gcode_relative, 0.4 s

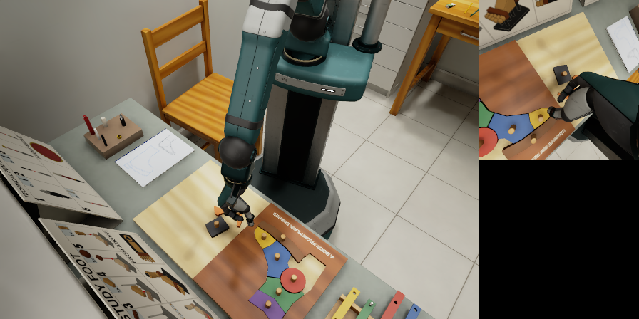R 561 16 77, 5 60 -80, -9 -79 -60, 1, tips 20 36 124, 18 60 108, 6 43 74. Base. Camera 975 164 814, -61 -25 -75, -38 93 0

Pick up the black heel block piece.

G91 G1 X6.2 Y-40.1 Z-2.1 A0.2 B-0.2 C16.6 S0.0
